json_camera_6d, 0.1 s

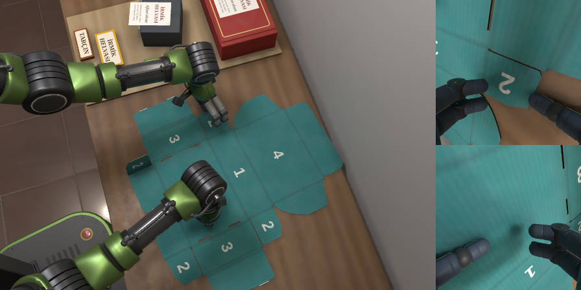R -33 119 1230, -5 -14 99, -12 -98 -14, 42, tips 0 -29 127, 12 30 131, -12 30 131. L -14 -76 1305, 27 67 69, -52 -51 69, 44, tips 0 31 129, 12 -30 131, -12 -30 131. Base. Camera 1208, 0 -35 -94
{"right": {"position": [-0.033, 0.119, 1.230], "rotation": [-0.991, 0.125, -0.038, -0.118, -0.983, -0.141], "gripper": 0.042, "thumb": [0.000, -0.029, 0.127], "index": [0.012, 0.030, 0.131], "middle": [-0.012, 0.030, 0.131]}, "left": {"position": [-0.014, -0.076, 1.305], "rotation": [-0.812, 0.547, -0.204, -0.515, -0.508, 0.690], "gripper": 0.044, "thumb": [0.000, 0.031, 0.129], "index": [0.012, -0.030, 0.131], "middle": [-0.012, -0.030, 0.131]}, "base": [0.000, 0.000, 0.000]}

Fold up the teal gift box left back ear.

{"right": {"position": [-0.034, 0.124, 1.245], "rotation": [-0.991, 0.126, -0.045, -0.117, -0.980, -0.163], "gripper": 0.061, "thumb": [0.000, -0.053, 0.134], "index": [0.012, 0.031, 0.131], "middle": [-0.012, 0.031, 0.131]}, "left": {"position": [-0.011, -0.075, 1.294], "rotation": [-0.812, 0.545, -0.208, -0.515, -0.503, 0.693], "gripper": 0.046, "thumb": [0.000, 0.033, 0.130], "index": [0.012, -0.031, 0.130], "middle": [-0.012, -0.031, 0.130]}, "base": [0.000, 0.000, 0.000]}
